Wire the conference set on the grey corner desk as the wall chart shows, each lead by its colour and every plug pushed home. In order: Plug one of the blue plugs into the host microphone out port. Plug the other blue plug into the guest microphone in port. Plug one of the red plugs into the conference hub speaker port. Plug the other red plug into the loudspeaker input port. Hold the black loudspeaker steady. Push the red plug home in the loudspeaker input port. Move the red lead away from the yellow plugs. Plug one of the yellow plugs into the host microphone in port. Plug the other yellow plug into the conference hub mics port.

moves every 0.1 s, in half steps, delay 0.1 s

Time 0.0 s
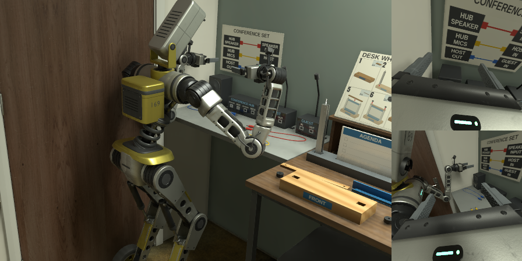C521 R557595689457507590590496544110e564660631 L526612827572507569569503427110e470676768

hold
R500496500 L500496500
R500484500e500484500 L500484500e500484500
R500466500e500466500 L500468500e500466500
R500454500e503454499 L500452500e501454503
R500448500e505450498 L500448500e504452506
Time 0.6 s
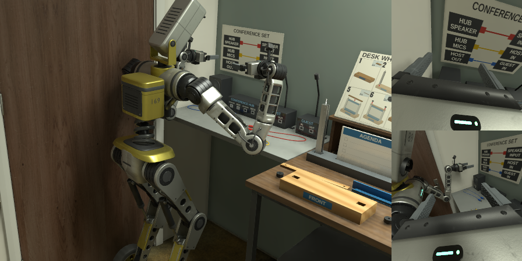C521 R557590689457507590590496544110e564657631 L526607827572507569569503427110e471672768

R500450500e503452497 L500450500e505452504
R500456500e501456498 L500454500e502456501
R500458500e500458500 L500458500e500458500
R500460500e499460502 L500462500e499460497
R500462500e499462502 L500462500e497460497
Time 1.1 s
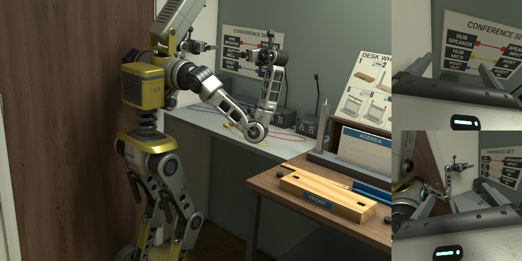C521 R557577689457507590590496544110e565644630 L526594827572507569569503427110e472659769

R500466500e495466502 L500464500e495462496
R500476500e492474504 L500474500e492472493
R500490500
hold
hold
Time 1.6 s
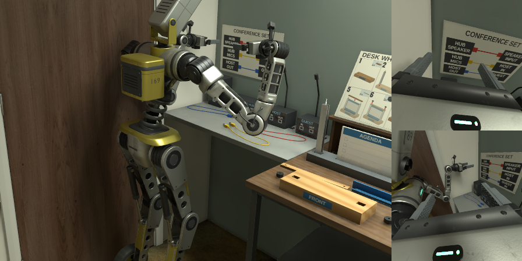C521 R557571689457507590590496544110e564637631 L526588827572507569569503427110e470651768

hold
hold
B498500500
B490500500
B476500500
B460500500
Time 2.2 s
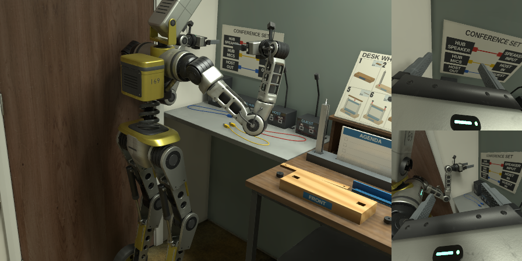C521 R557571688457507590590496544110e563637630 L526589827572507569569503427110e469651767

B448500500
B442500500
B441500500
B444500500
B451500500
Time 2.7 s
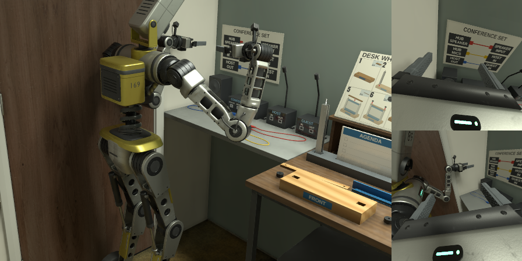C521 R537571670457507590590496544110e544637611 L506588808572507569569503427110e450651749

B463500500
B478500500
hold
B500500496
B502500490
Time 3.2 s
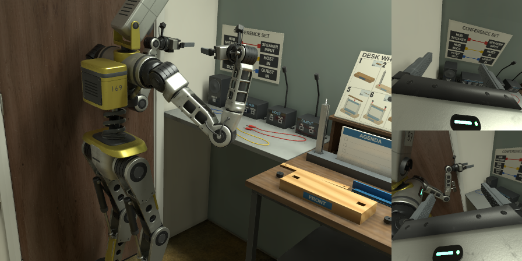C521 R524571658457507590590496544110e531637600 L493588796572507569569503427110e438651737

B500500483
B499500476
L501500498 B499500470
B500500464
B500500458
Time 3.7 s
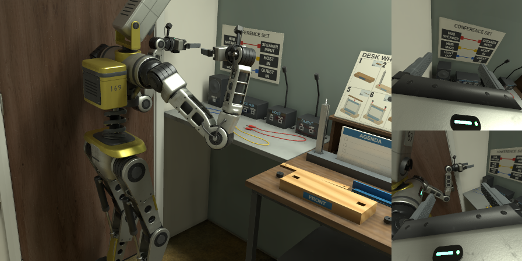C521 R525571652463507593593496537110e527637593 L503588792577507564564503423110e443651736

R501500498 B500500452
L501500498 B500500446
B500500441
B500500437
B500500433
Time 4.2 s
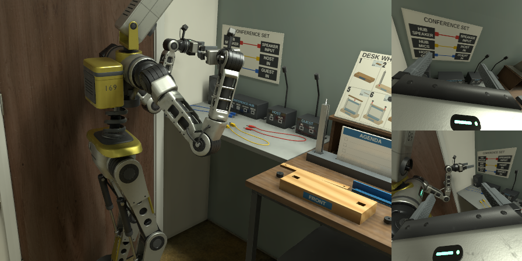C521 R522571634481507598598496519110e513637576 L527588776587507548548503412110e457652733

B500500429
L501500498 B500500425
R498500499 B500500422
B500500419
L500498500 B500500417
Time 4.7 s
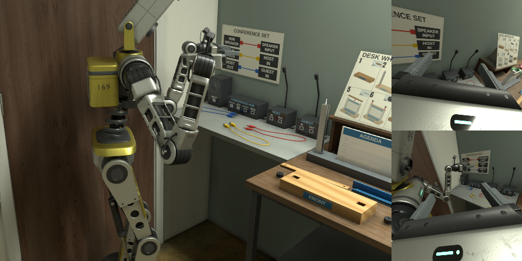C521 R510571608511507599599496490110e481637554 L557588742598507520520503402110e480652720

B500500416
B500500415
B500500414
B500500413
B500500413
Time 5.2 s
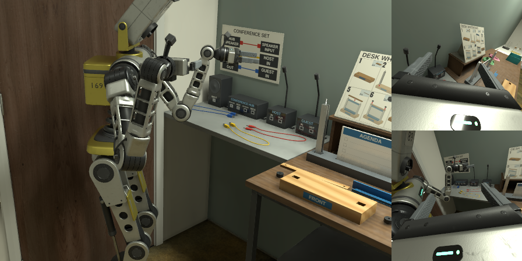C521 R492571588538507592592496462110e453637545 L575588703599507492492503400110e493651706

B500500415
B500500417
B500500418
B500500420
B500500423
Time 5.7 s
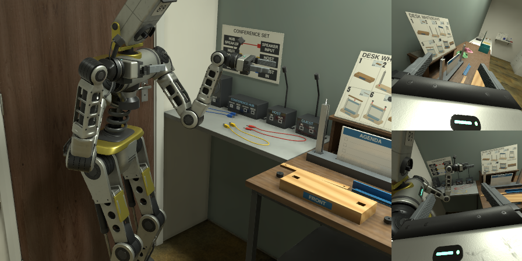C521 R467571573565507576576496435110e416637544 L581588656592507461461503408110e504651684

B500500427
B500500430
B500500434
B500500439
B500500444
